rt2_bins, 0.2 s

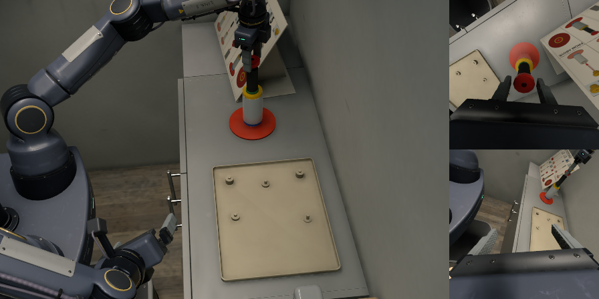R 347 -192 271, 16 81 -57, 89 13 43, 110. L 626 321 240, 0 0 -100, 55 84 0, 51. Base. Camera 478 -696 1074, 4 65 -76, 99 -11 -4

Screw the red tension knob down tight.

0 128 128 128 128 128 128 0 128 128 128 128 126 129 192 128 128 128
